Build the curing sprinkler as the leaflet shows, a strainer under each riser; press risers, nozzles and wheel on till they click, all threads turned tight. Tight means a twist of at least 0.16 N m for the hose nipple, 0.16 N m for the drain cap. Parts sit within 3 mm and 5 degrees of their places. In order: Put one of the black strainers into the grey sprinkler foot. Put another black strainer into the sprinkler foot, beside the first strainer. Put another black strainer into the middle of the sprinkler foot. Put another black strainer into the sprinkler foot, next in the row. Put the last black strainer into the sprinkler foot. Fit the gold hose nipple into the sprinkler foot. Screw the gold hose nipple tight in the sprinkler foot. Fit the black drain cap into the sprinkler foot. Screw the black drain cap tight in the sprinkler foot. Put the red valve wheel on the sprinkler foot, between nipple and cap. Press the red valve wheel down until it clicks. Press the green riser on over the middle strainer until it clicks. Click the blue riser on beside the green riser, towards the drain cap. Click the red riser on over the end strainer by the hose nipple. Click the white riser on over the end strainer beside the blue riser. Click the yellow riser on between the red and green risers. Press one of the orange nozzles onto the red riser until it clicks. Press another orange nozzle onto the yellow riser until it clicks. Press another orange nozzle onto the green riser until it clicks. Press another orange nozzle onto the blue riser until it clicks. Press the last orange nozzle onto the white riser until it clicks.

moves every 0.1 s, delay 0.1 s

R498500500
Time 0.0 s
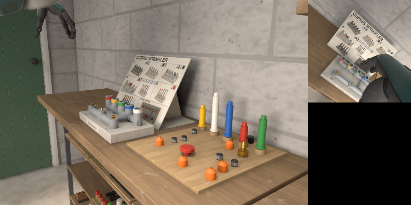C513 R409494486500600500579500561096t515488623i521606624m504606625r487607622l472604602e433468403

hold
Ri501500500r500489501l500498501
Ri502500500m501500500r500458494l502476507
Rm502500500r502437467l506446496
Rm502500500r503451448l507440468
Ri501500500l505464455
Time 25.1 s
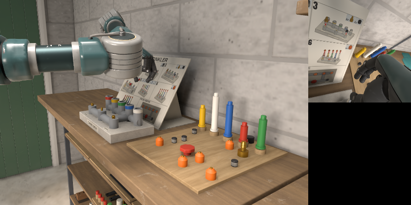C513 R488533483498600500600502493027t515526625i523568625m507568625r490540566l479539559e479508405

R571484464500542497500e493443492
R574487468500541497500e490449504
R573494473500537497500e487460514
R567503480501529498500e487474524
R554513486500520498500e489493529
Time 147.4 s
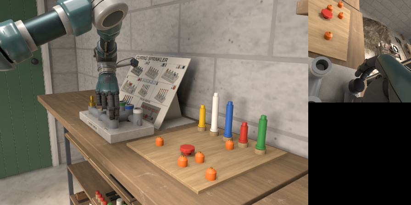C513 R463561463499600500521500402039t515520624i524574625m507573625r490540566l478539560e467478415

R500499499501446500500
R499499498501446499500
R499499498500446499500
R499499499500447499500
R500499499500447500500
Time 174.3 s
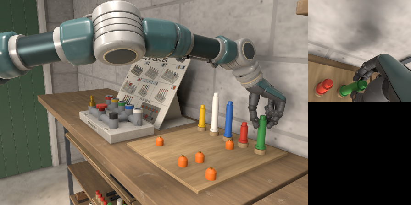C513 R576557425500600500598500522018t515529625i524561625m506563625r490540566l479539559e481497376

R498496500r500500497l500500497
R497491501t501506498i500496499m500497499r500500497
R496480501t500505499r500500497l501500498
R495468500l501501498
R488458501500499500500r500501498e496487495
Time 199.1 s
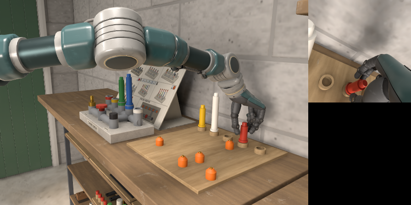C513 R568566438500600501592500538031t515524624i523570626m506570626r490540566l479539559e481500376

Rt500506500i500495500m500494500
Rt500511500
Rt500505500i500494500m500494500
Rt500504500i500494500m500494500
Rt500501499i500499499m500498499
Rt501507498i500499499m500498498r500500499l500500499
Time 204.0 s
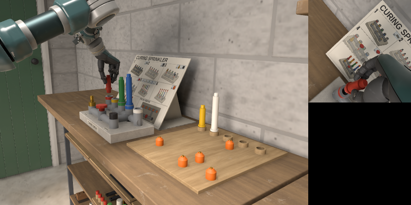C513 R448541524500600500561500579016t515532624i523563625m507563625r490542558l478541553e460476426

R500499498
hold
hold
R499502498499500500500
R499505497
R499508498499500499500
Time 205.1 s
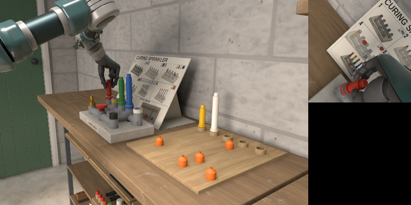C513 R449546524501600499561501579016t515533624i524564625m506563625r490542557l478541552e460477427

hold
hold
Rt501513496i499494498m500493497r500500501l501500501
R500499499t502522492i499490497m500489495
R500501499t503526489i498487496m500486494r500501499l501500500
R499502499t502526489l500500499
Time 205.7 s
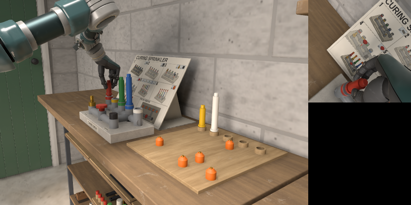C513 R449546524501600499561501579014t515534624i524563625m506563625r490542558l479541553e460477427

R499504498i498487496m499486494r500501498
R499505498
R500507498
R499508498t502522491i498489496m500488495l500501499
R500511498t502524490i498488496m500487494
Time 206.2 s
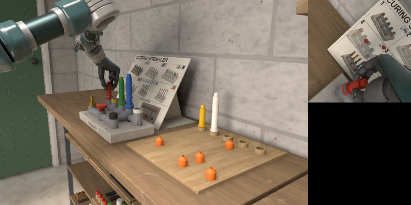C513 R448548524501600499561500579013t515535624i524562625m505563625r490543556l478541551e460478427

R500513498t503525489m500486494
R501513498
Ri497488496m501487495
R500507498
R500502498
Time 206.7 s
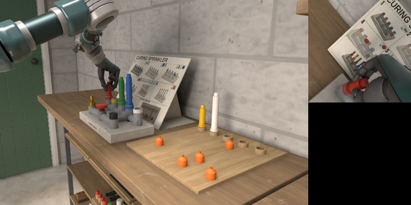C513 R448549524501600500561499579013t515534623i524562625m506562625r490543556l478542551e460478428

R500499499
R500498498
R500497498
hold
hold
R499498499t501513496i499494498m500493497
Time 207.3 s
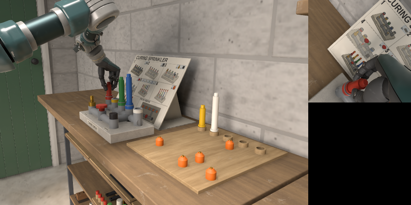C513 R449548524501600499561501579013t515534623i524562625m506563625r490543556l478542551e460478427

R499499499t499500500i500499500m500499500
Rt500499500i500501500m500501500
Rt500499500i500502500m500502500
Rt500499500i500502500m500502500
Rt500498500i500503500m500503500
Rt500493500i500506500m500506500r500498503l501498502
Rm500505500r500497504l500499502
Rm500502500r500499506l500499504
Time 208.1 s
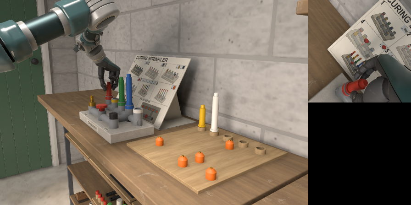C513 R449548524501600499561501579027t515527624i524568625m506569625r490541558l478541552e460478427

Rr500500504l500499503
Rr500500502l501498505
Ri499500500r500500502l501499504
R499496498r500500502l501499503
R499490498r500500502
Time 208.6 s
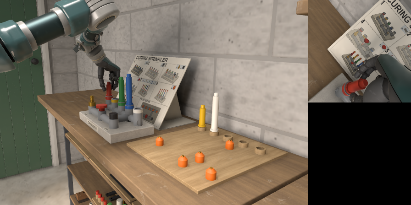C513 R449548524501600499561501579031t515524624i524570625m506570625r490540563l478539558e460478428

R499479498r500500502l500500501
R500468499
R506460495
R517458488500502500500e510499484
R530464480500503500500
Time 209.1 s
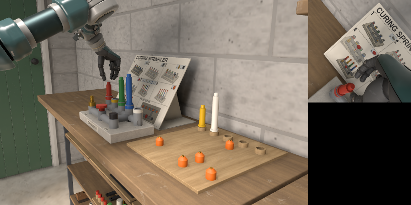C513 R450535523501600499561500579031t515524624i523570625m506570625r490541566l478539560e460474425

R540474474500504500500
R545483470500505500500
R546488469500506500500
R547492469500506500500
R547495469500506499500
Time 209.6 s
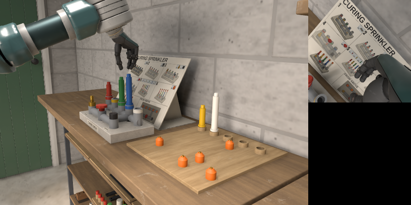C513 R472524510500600500567500574031t515524624i523570625m506570625r490541566l478539560e471481411

R548498468499507499500
R548498468499507499500
R549499467500507500500
R549500467500508500500
R548501468500508500500
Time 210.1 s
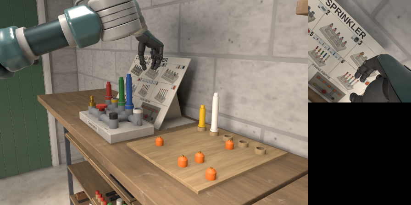C513 R494523497500600500574501567031t515524624i523570625m506570625r490541566l478539560e477486397

R548502469500507499500
R548503469500507499500
R548504468500507499500
R547505469500507500500
R547507469500506500500
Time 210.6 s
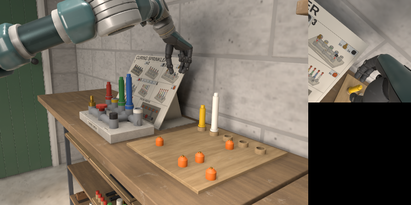C513 R521525480500600500583500556031t515524624i523570625m506570625r490541566l478539560e477484386

R547509470500506499500
R547510470500505499500
R542512472500504499500
R536516476500503500500e504516502
R525517482500503500500e505516504
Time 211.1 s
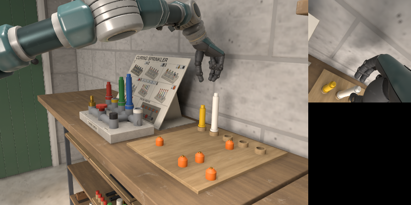C513 R545531465499600500588501548031t515524624i523570625m506570625r490541566l478539560e478487383

R514515490
R505509496
R500503499500500499500
hold
hold
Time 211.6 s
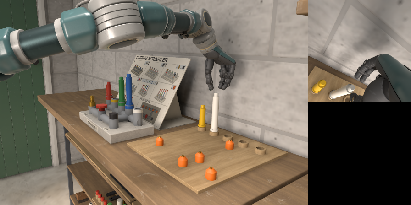C513 R551536462499600500588500547031t515524624i523570625m506570625r490541566l478539560e479491383

R499500499
R499501499
R498505500
R498510500
R498520500
R498526500
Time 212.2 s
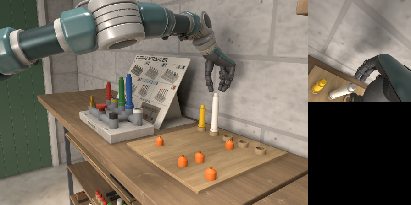C513 R551538462500600500589500546031t515524624i523570625m506570625r490541566l478539560e479491382

R497524500
R498516500
R498508499
hold
hold
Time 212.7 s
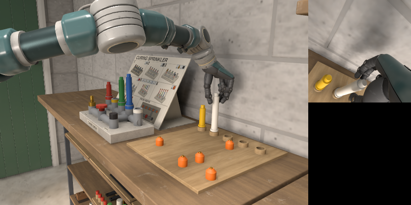C513 R551548462499600500589500546031t515524624i523570625m506570625r490541566l478539560e480492382

hold
R499499500t500505500i500495500m500494500
Rt500510500i500489500m500490500
Rt500503500i500498500m500498500
Ri500499500m500499500
Rt500500499i500498499m500498499
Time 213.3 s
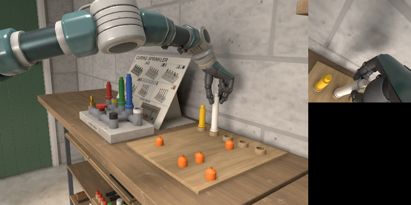C513 R551548462499600500589500546020t515530624i523564626m506564625r490541566l478539560e480492382

Rt500506499i500494499m500495499r500500499l501500498
Rt501507499m500495499r500500497l501500497
hold
R498496500r500500497l501500497
R498491500i499496499r500500497
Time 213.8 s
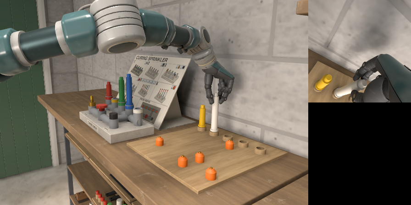C513 R551548462499600500589500546016t515530624i524562625m507561625r490540563l479539557e480492382

R496482500l500500498
R492471500t500507498r500500497l500501498
R481465501
R465465503500499500500e495486488
R452471506500498500500r500501499l500501499e494485485
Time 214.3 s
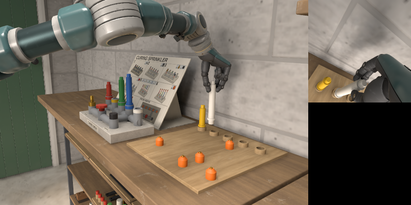C513 R546536463500600500589500547016t515531624i524561625m507561625r490540559l479540553e479489381

R447477507500498500500e493485485
R445481507500498500500e493485488
R444484507500498500500r499501499
R443486507500497501500
R443488507500497501500
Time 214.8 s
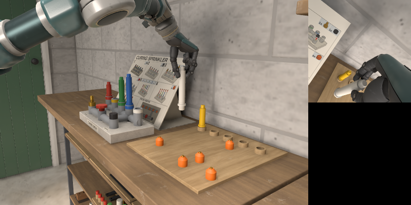C513 R519526466501600500587499550016t515531624i524561625m507561625r490542558l479541553e475480372

R442489507
R442491508500498501500e497492502
R445494507499498501500e499495505
R451497506
R463502505500499501500
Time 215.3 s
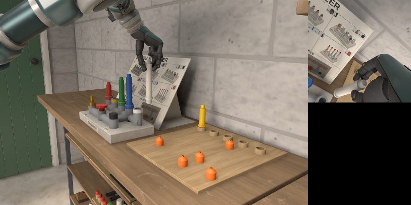C513 R492521469501600500585499553016t515531624i524561625m507561625r490542558l478541552e472474371

R478507503
R491507501
R497504499
hold
hold
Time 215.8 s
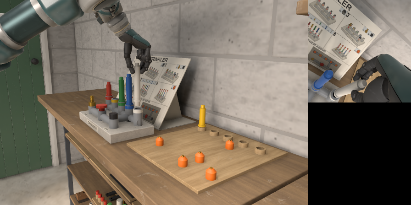C513 R484524470500600500585500553016t515531624i524561625m507561625r490542558l478541552e472473372

hold
hold
hold
R499500500
R499500501
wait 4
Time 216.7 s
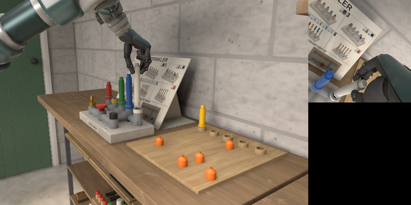C513 R484524470500600500585500553016t515531624i524561625m507561625r490542558l478541552e472473373

R500500498
R500501498500500499500t502506498
R500503498
R499505499
R499507499
R499509499
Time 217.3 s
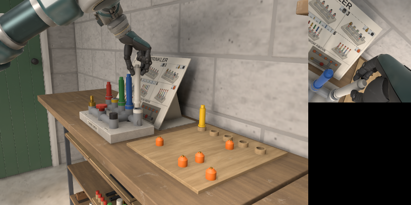C513 R484525469501600500585499553016t516530624i524562625m507561625r490542558l478541552e472473372

R499509499
hold
Rt500506499
hold
hold
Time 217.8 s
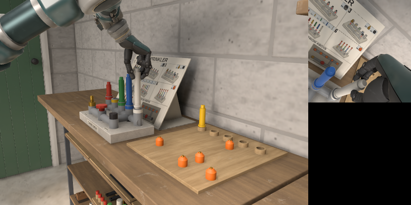C513 R484528469501600500584499554016t516530624i524562625m507561625r490542558l478541552e472474372

R499500499t501513496i499494498m499494497
Rt502522492i498489496m499489495
R499501500t502527490i498486495m499487494
R499502500r500501499l500501499
R499504500
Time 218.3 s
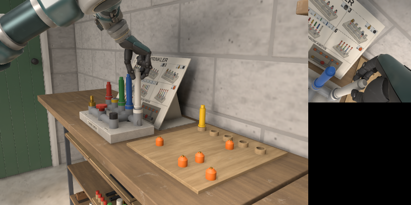C513 R484529469501600500585499553013t515532624i524561625m506560625r490542558l478541552e472474372

R499506499r500501499
R499507499r500501499l500500499
R499508499
R499511500
R499513500
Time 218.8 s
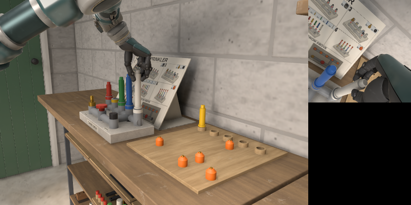C513 R484530469501600501585498553013t515533624i524561625m506560625r490543556l478542551e472474372

R499513500
R499512500
R499507500
R499502500
R499500500
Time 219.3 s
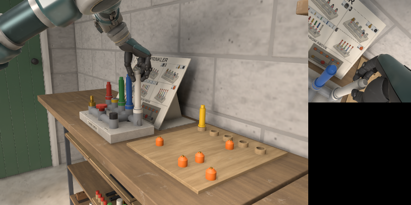C513 R484531469501600501584499553013t515533624i524561625m505560625r490543556l478542551e472474372

R499498500
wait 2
Rt502519493i498490497m500491496
Rt501507498i499497499m500497499
Rt500499500i500501500m500501500
Rt500499500i500501500m500501500
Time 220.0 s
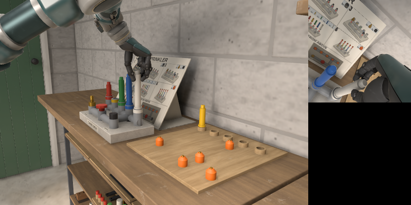C513 R484530469501600500585499553015t515531624i524561625m506560625r490543556l478542551e472474372

Rt500499500i500502500m500502500
Rt500499500i500502500m500502500
Rt500495500i500505500m500506500r500499501l500499501
Rt499494500i500506500m500507500r500500503
Rr500499504l501498505
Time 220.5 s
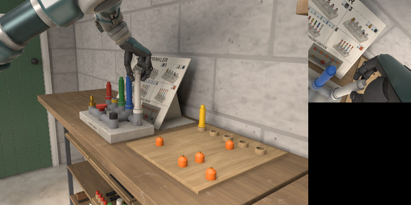C513 R484530469501600500585499553024t515526624i524566625m506565625r490543557l478541551e472474372

Rt500498500m501503500r500499503l501499503
Rr500498506l501499505
R498500500
R498499500r500498503l501500504
R498495500t500501500r500500502
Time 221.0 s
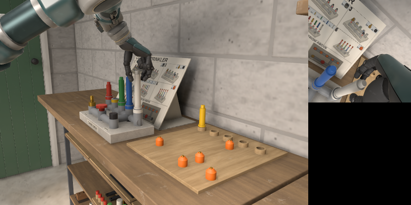C513 R484530469501600500585499553032t515523624i524569625m506570625r490541564l478539558e472474372

R499488499r500500501
R499477499r500500501
R501470499
R508471501
R518479501
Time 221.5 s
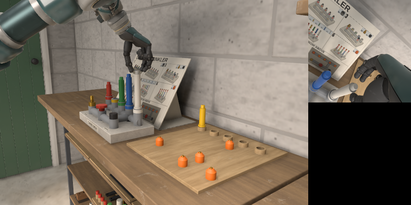C513 R485521469501600500585499553031t515524624i524569625m507570625r490540566l479539559e471472372

R531494502
R541508502e508514505
R547519503
R547523503
R546525503
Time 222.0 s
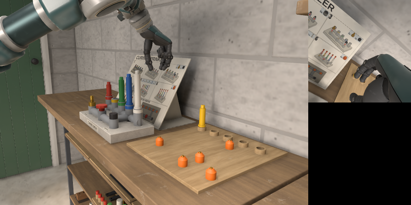C513 R503522471500600500584500554031t515524624i524569625m507570625r490540566l479539559e473476373

R545525503
R545527503
R544528503
R543529502
R542529502
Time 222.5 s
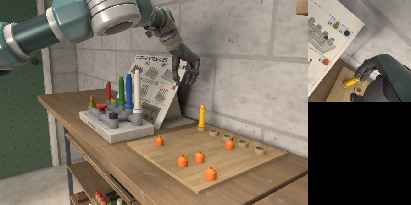C513 R527536473500600500584500554031t515524624i524569625m507570625r490540566l479539559e477483380

R536527502
R528524502
R517518501500499499500
R509513500
hold
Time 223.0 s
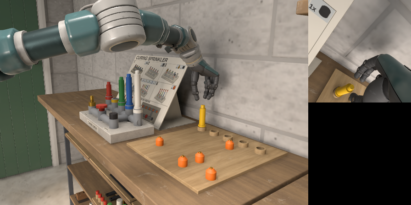C513 R541548474500600500584500554031t515524624i524569625m507570625r490540566l479539559e479492388

hold
R499499499
hold
hold
R498505500
R498511500
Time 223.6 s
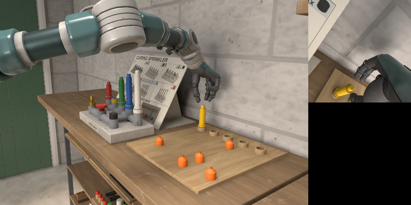C513 R543549474501600500584500554031t515524624i524569625m507570625r490540566l479539559e480493388

R498521500500501501500
R499527500e502513506
R499525500
R499517500501500500500
R498508498
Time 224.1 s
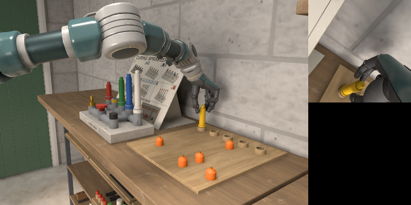C513 R543560475499600500584501554031t515524624i524569625m507570625r490540566l479539559e480496390

R498502499
hold
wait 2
Rt500505500i500494500m500495500
Rt500510500i500490500m500490500
Rt500503500i499498500m500498500
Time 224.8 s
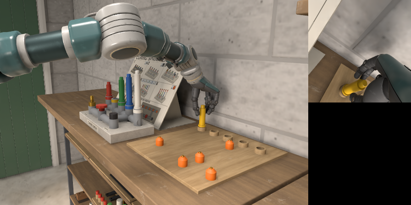C513 R542562475499600500584500553030t515524624i524569625m507570625r490540566l479539559e480496390

Ri499498500m500499500
Rt500501500i499498500m500498500
Rt501506499i500495499m500495499r500500498l500500499
Rt501507499i500495499r500500497l500500497
Rm500497499r500500497
